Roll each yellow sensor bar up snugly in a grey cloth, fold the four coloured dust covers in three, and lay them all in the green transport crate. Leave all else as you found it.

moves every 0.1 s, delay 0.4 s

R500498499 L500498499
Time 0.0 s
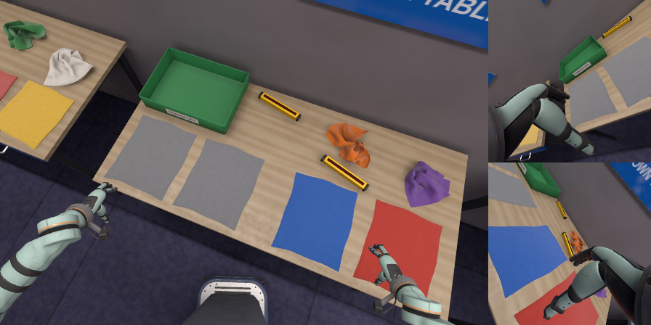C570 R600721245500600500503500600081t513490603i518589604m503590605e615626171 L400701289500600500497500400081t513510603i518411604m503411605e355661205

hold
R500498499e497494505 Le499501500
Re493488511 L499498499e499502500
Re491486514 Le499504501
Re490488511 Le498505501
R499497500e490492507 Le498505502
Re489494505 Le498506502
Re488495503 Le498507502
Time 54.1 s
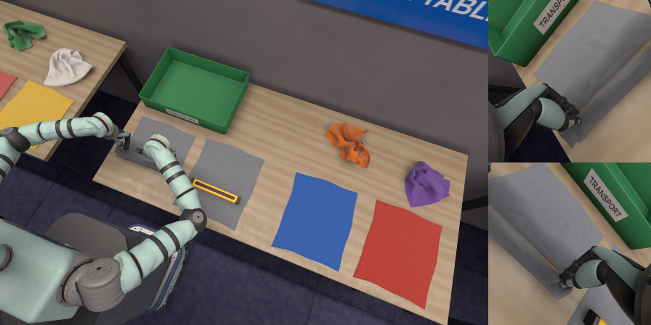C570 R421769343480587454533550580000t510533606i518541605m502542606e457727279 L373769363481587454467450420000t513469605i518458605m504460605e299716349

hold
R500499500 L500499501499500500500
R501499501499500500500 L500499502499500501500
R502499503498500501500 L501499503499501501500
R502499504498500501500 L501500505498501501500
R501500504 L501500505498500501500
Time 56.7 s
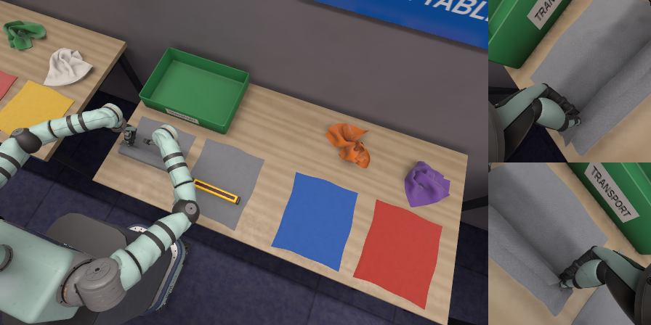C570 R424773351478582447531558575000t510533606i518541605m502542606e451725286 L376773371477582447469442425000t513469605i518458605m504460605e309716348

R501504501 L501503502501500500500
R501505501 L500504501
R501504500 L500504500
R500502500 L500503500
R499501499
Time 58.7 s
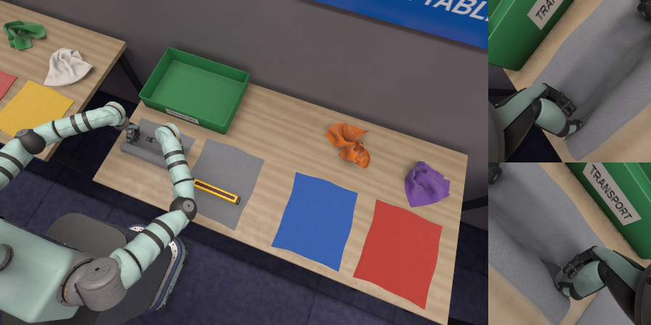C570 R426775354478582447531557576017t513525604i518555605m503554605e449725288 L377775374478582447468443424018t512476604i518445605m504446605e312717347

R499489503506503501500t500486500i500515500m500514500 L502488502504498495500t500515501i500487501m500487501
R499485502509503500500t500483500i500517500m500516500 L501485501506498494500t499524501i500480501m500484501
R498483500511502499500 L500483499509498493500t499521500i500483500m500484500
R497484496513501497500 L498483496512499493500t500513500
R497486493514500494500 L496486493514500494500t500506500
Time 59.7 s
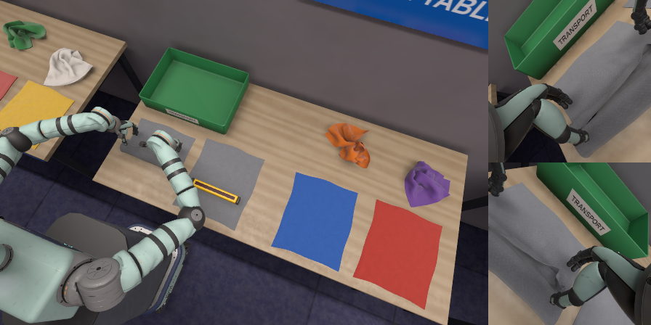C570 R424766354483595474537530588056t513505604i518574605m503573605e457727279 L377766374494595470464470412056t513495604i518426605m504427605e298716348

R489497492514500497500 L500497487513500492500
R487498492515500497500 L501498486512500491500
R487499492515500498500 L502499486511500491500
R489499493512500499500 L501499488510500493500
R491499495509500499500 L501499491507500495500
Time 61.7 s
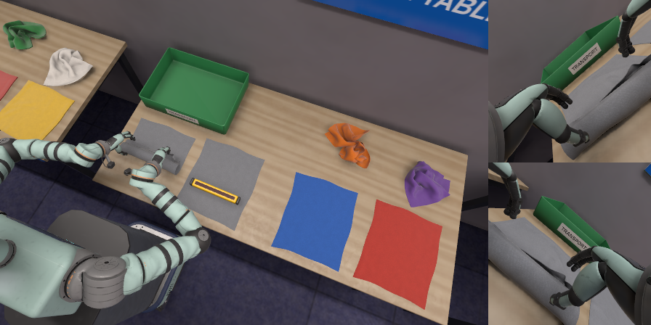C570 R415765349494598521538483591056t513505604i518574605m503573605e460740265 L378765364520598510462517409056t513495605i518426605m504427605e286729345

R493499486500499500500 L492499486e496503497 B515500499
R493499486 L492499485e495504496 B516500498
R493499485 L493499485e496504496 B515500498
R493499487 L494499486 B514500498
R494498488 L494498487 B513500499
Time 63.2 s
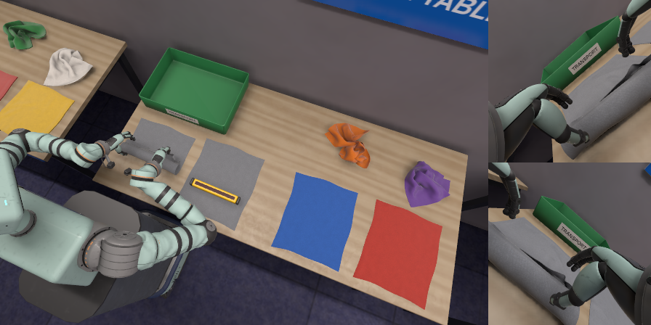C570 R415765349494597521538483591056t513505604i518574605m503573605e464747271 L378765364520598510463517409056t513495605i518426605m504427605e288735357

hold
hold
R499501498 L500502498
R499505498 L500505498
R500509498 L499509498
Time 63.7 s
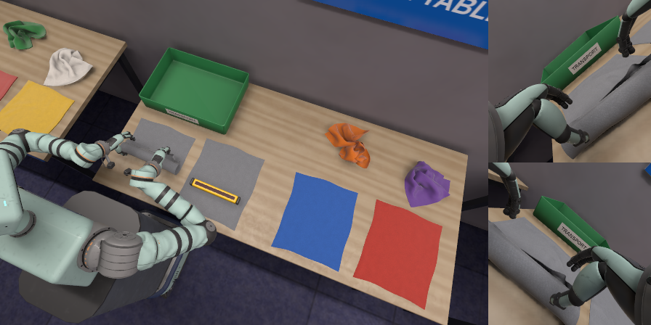C570 R415765349494598521538483591056t513505604i518574605m503573605e464747272 L378765364520598510463517409056t513495605i518426605m504427605e289735357

R500512497 L499512498
R500513497 L500513498
R500513498 L500513498
R499510499 L499511498
R499507499 L499507499
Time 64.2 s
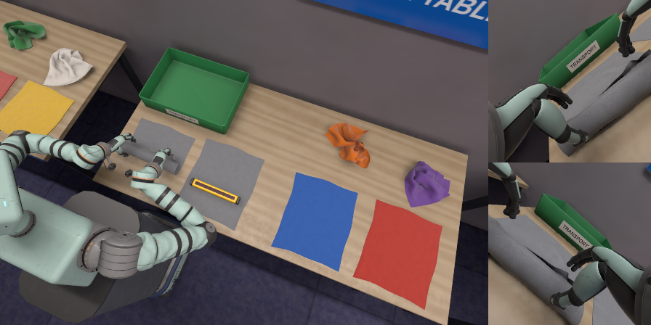C570 R415768348494597521538483591056t513505604i518574605m503573605e464747270 L378768363519598510463517409056t513495605i518426605m504427605e288736356

R500504499
R500500499 L500500499
L500499499
hold
Rt500504500i500496500m500497500 Lt500497500i500503500m500503500
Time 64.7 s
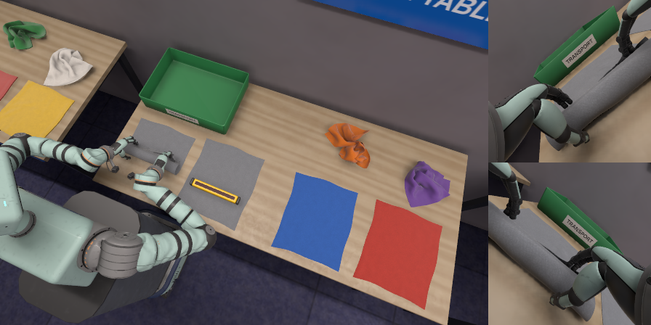C570 R415775348494597521538483591056t513505604i518574605m503573605e464748268 L378775363519598510463517409056t513495605i518426605m504427605e287738354

Rt500506500i500494500m500495500 Lt500494500i500506500m500505500
Rt500506500i500494500m500495500
Rt500505500i500494500m500495500 Lt500495500i500505500m500505500
Rt500505500i500495500m500495500 Lt500496500i500505500m500505500
Ri500495500m500495500 Lt500496500i500505500m500505500
Rt500504500i500495500m500495500 Lt500496500i500505500m500505500
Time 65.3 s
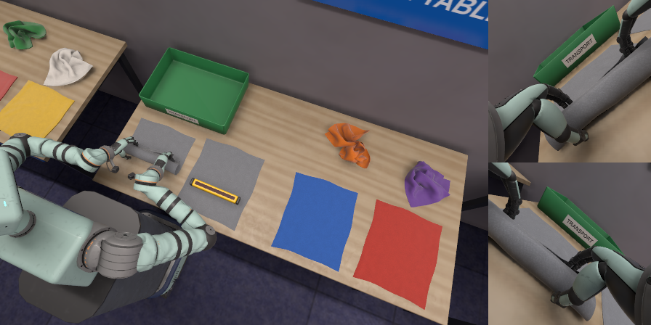C570 R415775348494597521538483591049t513508604i518569605m503570605e464748268 L378775363520598510463517409050t513492605i518430605m504430605e287738354

Rt500504500i500496500m500495500 Lt500496500i500505500m500505500
Rt500504500i500496500m500495500 Lt500496500i500505500m500505500
Rt500504500i500496500m500495500 Lt500496500i500505500m500505500
Rt500504500i500496500m500495500 Lt500496500i500505500m500505500
Ri500495500m500495500 Lt500495500i500505500m500505500
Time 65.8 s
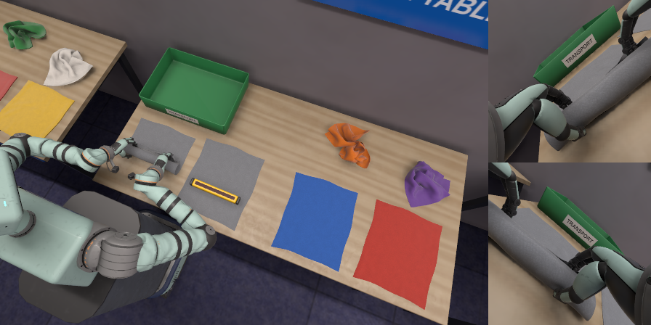C570 R415775348494597521538483591034t513515604i518562605m503562605e464748268 L378775363520598510463517409036t513486605i518438605m504437605e287738354

Rt500505500i500495500m500494500 Li500506500m500505500
Rt500501500i500494500m500493499 Lt500498500i500506500m500506500
Ri500493500m500493499 Li500507499m500507499
Ri500492500m500497499 Li500508499m500507499
Ri500492499 Lt500496499i500508499m500503499
Ri500495499m500497499 Lt500492499i500504499m500503499
Rt500511498i499491497m500495498 Lt501485497i500508497m500504498
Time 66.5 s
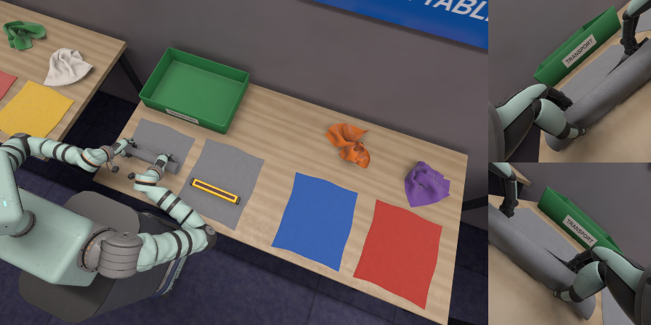C570 R415775348494597521538483591031t513514605i518557606m503557606e464748268 L378775363520598510463517409031t513486605i518443606m504443606e287738354

Rt501517497i499488496m500493498 Lt501478496i499511496m500506497
Rt501522496i499485495m500492497 Lt502477495i499513496m500507497
hold
hold
hold
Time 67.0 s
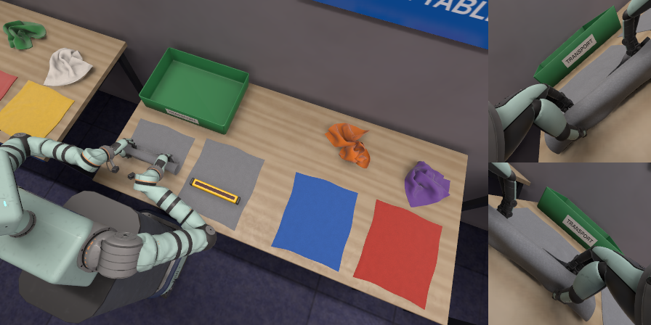C570 R415775348494597521538483591030t513512605i518554606m503555606e464748268 L378775363520598510463517409030t513488605i518445606m504445606e287738354

hold
Rt502523495
Rm501492497
hold
hold
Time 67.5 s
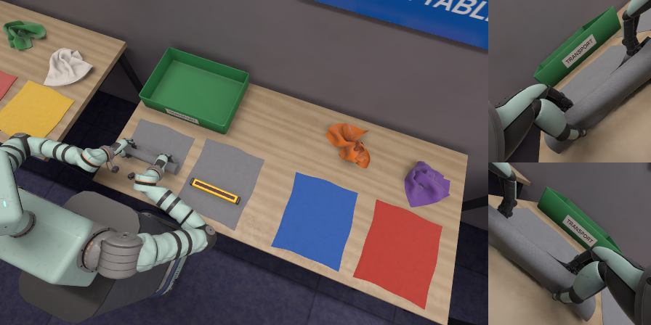C570 R415775348494598521538483591030t512512605i518554606m503554606e464748268 L378775363520598510462517409030t513487605i517445606m504444606e287738354

hold
R500498501496499502500e502496507 L500498501496500502500e503494506
R501498502491499503500 L501498502491501504500
R502497504487500505500 L502497503487500505500
R502496505484501506500 L502496504485500506500
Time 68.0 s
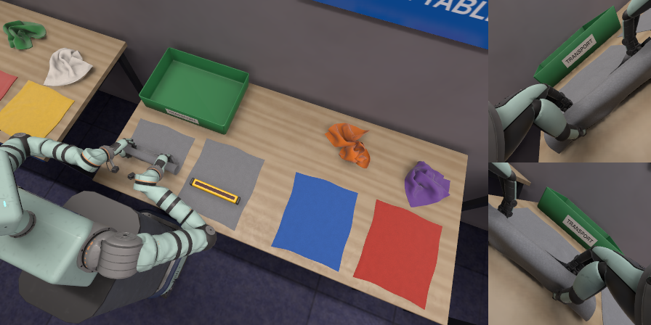C570 R415775348494597521538483591030t512512605i518554606m504554606e464748268 L378775363519598510463517409030t513487605i517445606m504444606e287738354

R502495505484500507500e499492521 L501496504484500507500
R502496504484500507500 L501497504484500507500
R502497504483500506500 L502497504484500507500
R502497505483500507500 L502497505483500507500
R502497505483500507500 L502498505483500507500
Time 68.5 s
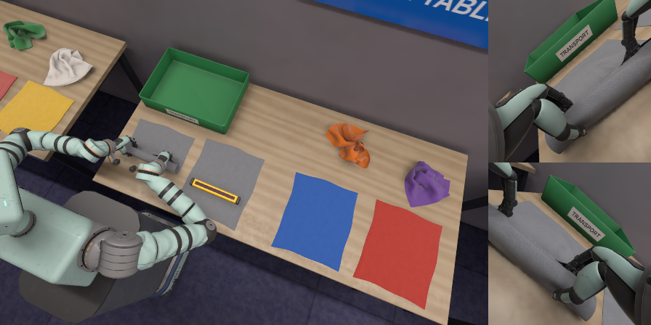C570 R416774349486599503539503592030t512512605i518554606m504554606e464747274 L379774364512599492461497408029t513486605i517445606m504444606e290734358

R502498505483500506500 L502498504484500507500
R502499505484500506500 L501499504484500507500
R502500504484500507500 L501500505484500507500
R502501504483500507500 L502500505484499507500
R502501504484500506500 L502501504484499506500
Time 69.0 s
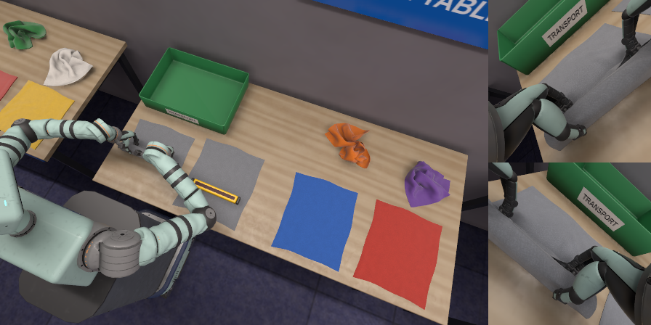C570 R416774351473592471535537586030t512512605i518554606m504554606e464741285 L379774366498592460464462415029t513486605i517445606m504444606e296728364

R501500503487500505500 L501501503487500505500
R501499502490500504500 L500500502491500504500
R500499500495500502500 L500500500495500503500
L500499499
hold
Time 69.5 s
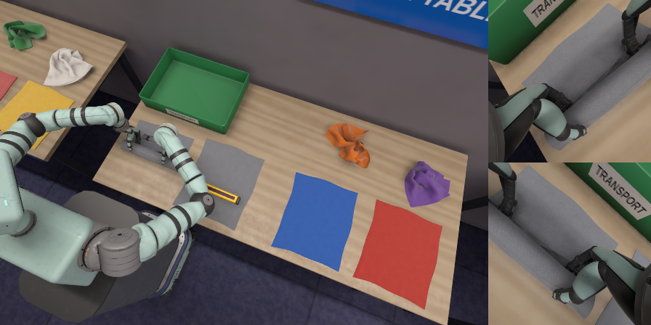C570 R417774353461572442528569567029t513512605i518554606m504555606e462734297 L380774368487571431472431433029t513486605i517445606m504444606e306723368

hold
hold
hold
hold
L500500500
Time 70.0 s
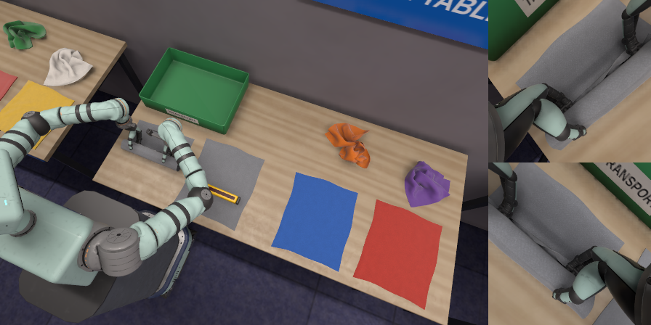C570 R417774353459567438526574562029t513512605i518554606m504555606e462733298 L380774368484566427474426438029t513486605i517445606m504444606e308722368

hold
hold
hold
hold
hold
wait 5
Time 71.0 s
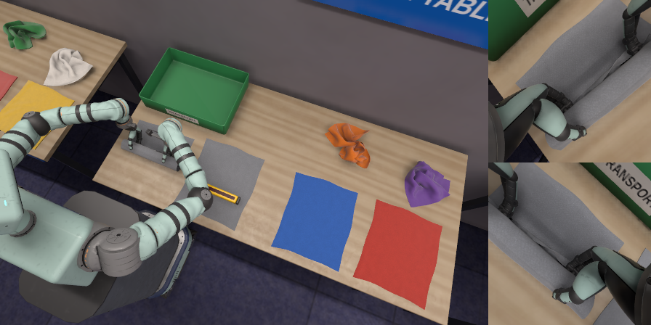C570 R417774353459567438526574562029t513512605i518554606m504554606e462733298 L380774369485566427474426438029t513487605i517446606m504445606e308723368

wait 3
R500498500t501520496i500487495m500493497 L500498499t501479496i500511496m500506498
R500497501t500511499i500498499m500502500 L500497500t500489499i500501499m500498500
R500496501t500498500i500513500m500514500 L500496501501500499500t500502500i500487500m500486500
R500495501501501500500t500492500i500520500m500520500 L500495501t500510500i500481500m500485500
R501495501t500488500i500520499m500519499 L500495501501500500500t500513499i500481499m500482499
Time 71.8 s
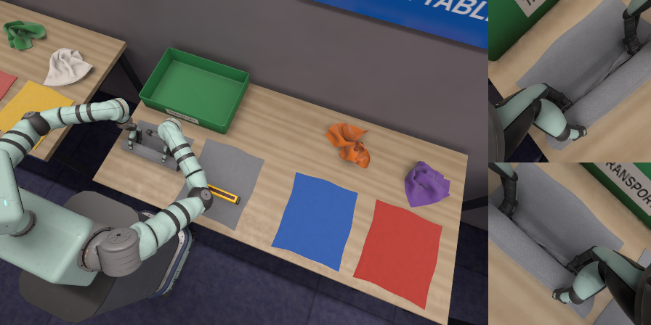C570 R417774353459567438526574562029t513512605i518554606m504554606e462733298 L380774369485566427474426438029t513487605i517446606m504445606e308722368

R501496501501500500500t500491500i500512499m500517499 L501496501501500500500t500510500i500488499m500484499
R501498502t500496500m500514499 L501498502t500504500i500491499m500486499
R501498502i500504499m500511499 L501498502i501493499m500488499
R501498502500500499500m500510499 L500498502501500500500t500499500
R501498502501500499500t500501500i500501499 L500498502502500499500i501495499m500491500
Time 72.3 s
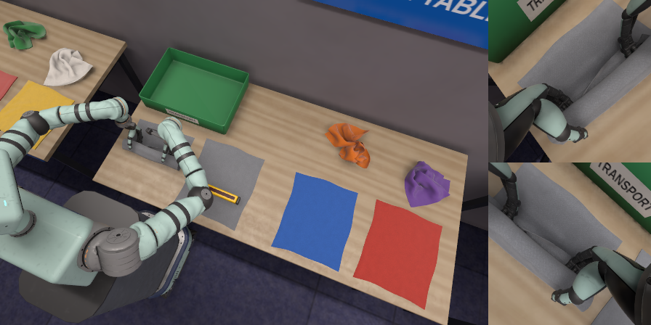C570 R418772354459567439526573563049t513507605i518570606m504568606e462732299 L381772369485568428474427437048t513493605i517431606m504433605e308722368

R501499501504500499500i500499500 L500498501504500498500
R500499499507500498500m499505500e499508493 L500499500506500497500m499493501
R500500499510500496500 L500500499510500496500m499495501
R500501499513500494500m499503501 L499501498513500495500i500500501m499496501
R500501498515500494500m500502501 L499501498514500494500i500503501m499497501
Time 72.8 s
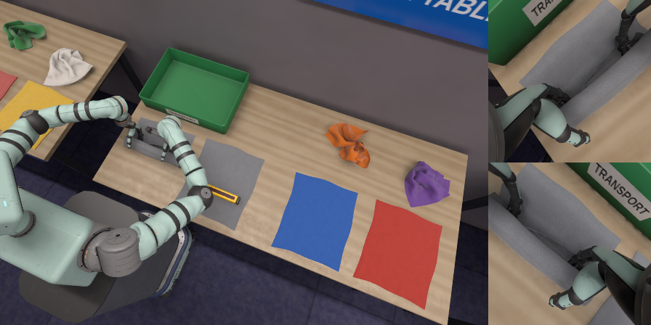C570 R418771355460569440527572564061t513504605i518576605m504578604e462731299 L381771371486570430473429435060t513496605i518423605m504423604e307721369

R499501498515500494500i500499500m500501501 L499501498515500494500m500498501
R499501498515500494500m500500501 L499501498515500494500i500503500m500499500
R499500498515500494500m500499500 L499501497515500494500
R499500497515500494500m500498500 L499501497515500494500m500501500e490513491
R498501496515500494500m500496500 L499501496514500494500m500503500
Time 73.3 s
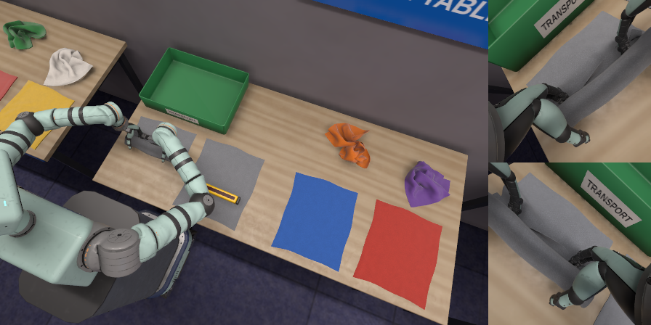C570 R418772356467584458533552579061t513504605i518575605m503579605e463737292 L381772371493584447467448421061t513496605i518423605m503421605e301723367

R498501495514500494500 L498501495514500494500m500504500
R498501495514500494500 L498501495515500494500
R498501496515500494500 L499500496515500494500
R499500497515500494500 L499500496515500494500
R499500497515500494500 L499501496515500494500
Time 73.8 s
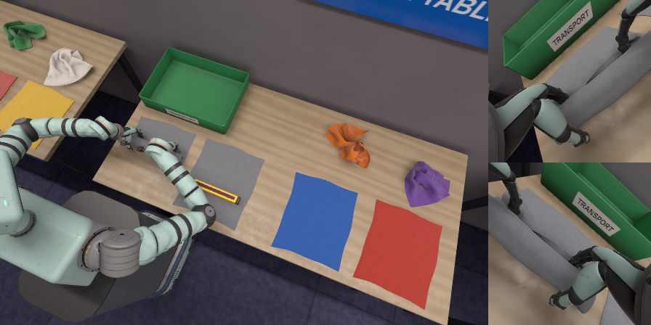C570 R418774356477595481537527589059t513504605i518574605m503577605e464742284 L381774371502595470463473411060t513496605i518425605m503422606e296728364

R498500497514500495500 L499500497514500494500
R499500497511500496500 L499500497511500495500
R499500497508500496500 L499499498508500496500
R499499499505500498500 L499499498505500498500
L500499499
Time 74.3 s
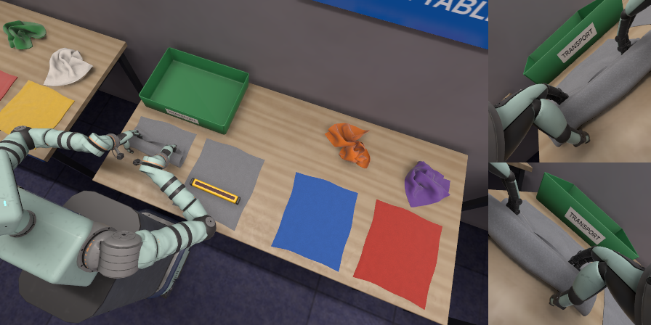C570 R418775355489599511539494592058t513504605i518574605m503575606e464747273 L381775370515599500462506408059t513496605i518425605m503425605e290736357

R500499499
hold
hold
R500498501 L500498501
R501498502 L501498503
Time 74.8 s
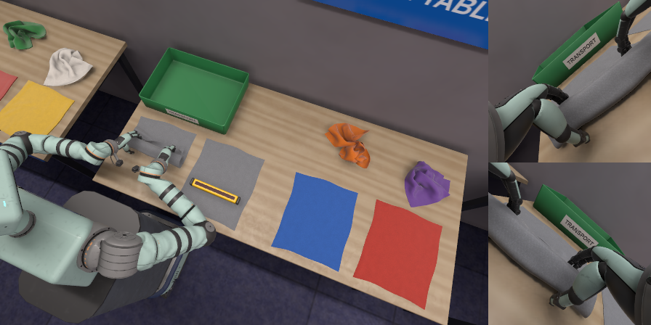C570 R418775355493598521538483591058t513504605i518574605m503575606e464748271 L381775370519598511462517409059t513496605i518425605m503425605e289737355

R502498504 L502497505
R502497506 L502497506
R502497506 L502497506
R503497506 L502497506
R502497504 L502497504
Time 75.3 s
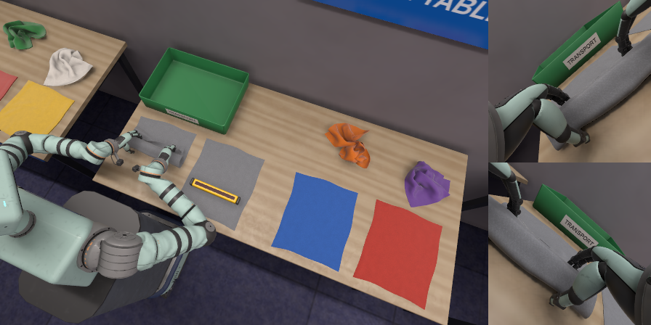C570 R418775355493598521538483591058t513504605i518574605m503575606e464747272 L381775371519598511462517409059t513496605i518425605m503425605e290737356

R501498502 L501497503
R501498501 Le501495504
R500498500
L500499499
hold
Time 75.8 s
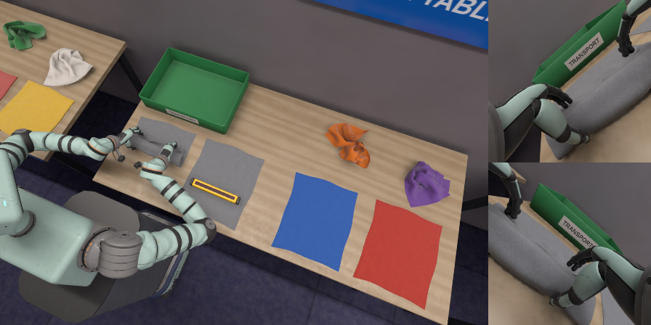C570 R420774359493598521538483591058t513504605i518574605m503575606e464746274 L383774374519598511462517409059t513496605i518425605m503425605e290736357

hold
R500496499t500501500i500496501m500497500 L500496499499500500500t500498500i500504500m500503500
R499494499499500500500t500503500i500494501m500495500 L500493498498500500500t500496500i500506500m500505500
R499491499497500500500i500495500 L499491498497500501500i500506500m500505500
R500489500495500501500t500504500i500497500m500495500 L499490499496500502500t500496500i500504500m500505500
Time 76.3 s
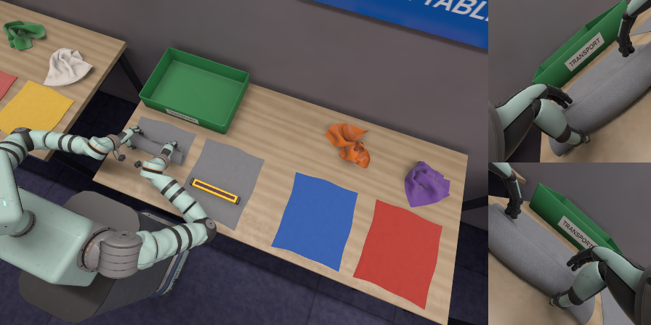C570 R420774359493598521538483591058t513504605i518574605m503575606e464746274 L383774375519598511462517409059t513496605i518425605m503425605e291735358

R501489501494500502500t500504500i500498500 L500489501494500503500t500496500
R501489502493500503500i500499500 L501489502492501503500i500503500m500501500
R501491502493500503500t500501500i500498500 L502491503492501503500t500499500i500501500m500501500
R501493502494500502500t500506499i500495499m500497499 L501493503494500503500t500497500i500503500m500502500
R500495501496500501500t500501500i500499500m500499500 Lt500499500i500499500m500501500
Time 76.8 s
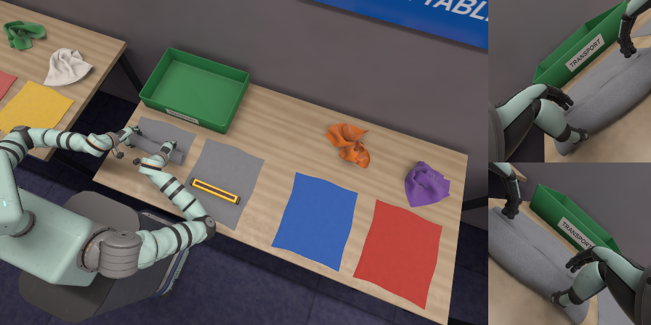C570 R420770359492599514538490592048t513508605i518568606m503569606e464745277 L383770374517599504462510408047t513491605i518432605m503431605e292732360

Rt500501500i500501500 L500497500499500500500
Rm500501500 L500498499
R500499499
hold
R500500499 L500500499
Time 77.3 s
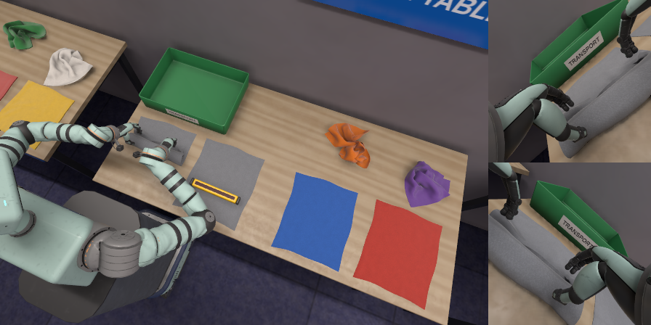C570 R420767360488599505538500592042t513512604i518565605m503567605e463744281 L383767376513599495461500408043t513488605i518433605m503433605e293729362

R500502499 L500502499
R500504499 L499504499
R500505499500499501500 L499505499
R499505499 L500505499
R500506499 L500506499
R500506500 L500506499
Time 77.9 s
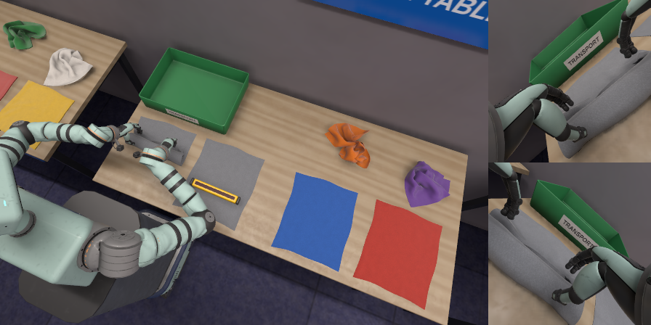C570 R420768360488599505538500592044t513511605i518567605m503567605e463744280 L383768375513599494461500408044t513489605i518432605m503433605e293730362

R500505500 L500505499501499500500
R499504499 L500504499
R500503499 L500503500
R500501499
hold
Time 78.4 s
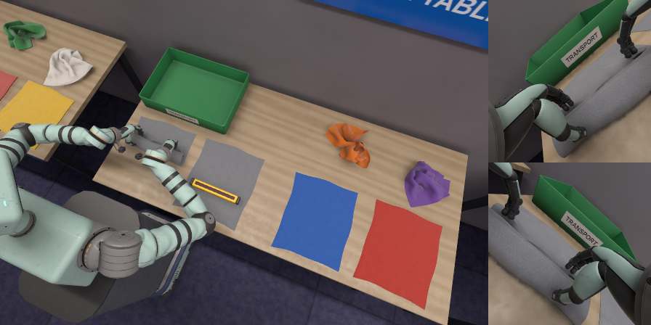C570 R420772360487599505538500593044t513511605i518567605m503567605e463745279 L383772375513599494461500408044t513489605i518432605m503433605e293732360

Lt499500500
hold
Rt500503500i500497500m500497500 Lt500498500i500503501m500503500
Rt500506500i500495500m500495500 Lt500495500i500505500m500505500
Ri500495500 Lm500505500
Rt500505500i500495500m500495500 Lt500495500i500506500m500505500
Rt500505500i500494500m500495500 Lt500495500i500505500m500505500
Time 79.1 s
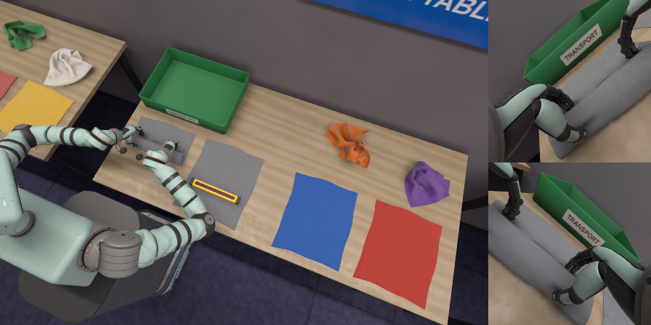C570 R420774360487599505538500593044t513511605i518567605m503567605e463745278 L383774376513599495462500407044t513489605i518432605m503433605e293732360

Ri500494500m500495500 Lt500495500i500505500m500505500
Rt500505500i500494500m500495500 Li500506500m500506500
Rt500501500i500493500m500494500 Lt500498500m500506500
Ri500492499 Li500506499m500507499
Ri500491499m500494499 Li499508499m500508498
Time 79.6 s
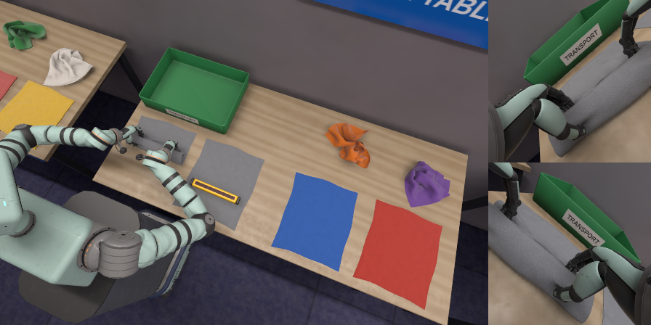C570 R420774360487599505538500593034t513515605i518560606m503561605e463745278 L383774376513599495462500408034t513485605i518440605m503439606e293732360

Rt500504499i500491499m500493499 Lm500508498
Rt500503499i500496499m500493499 Lt500497499m500508499
Li500507499m500502499
Rt500503500m500493499 Lt500497499
Rt500508500i499494499m500497499 Lt500497500i500507500
Rt500514499i499490498m501496498 Lt501491500i500505499m501504499
